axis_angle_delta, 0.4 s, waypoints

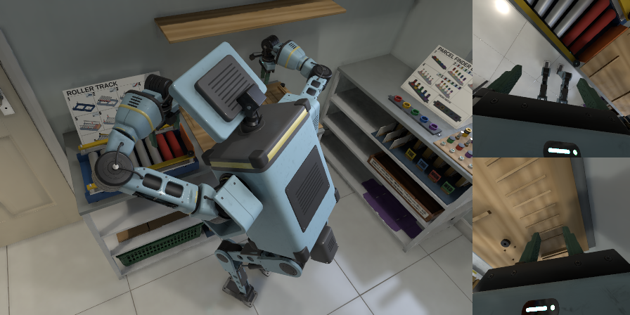R 407 -640 890, 0 0 -100, 78 -63 0, 44. L 413 129 1066, 0 0 -100, 0 -100 0, 110. Base. Camera -198 697 1880, 32 -58 -75, -83 -55 7

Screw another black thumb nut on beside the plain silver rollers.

right position: -4.9 -15.5 -3.6; rotation: 0.00 0.01 1.00 18.4
base: 0.0 0.0 0.0
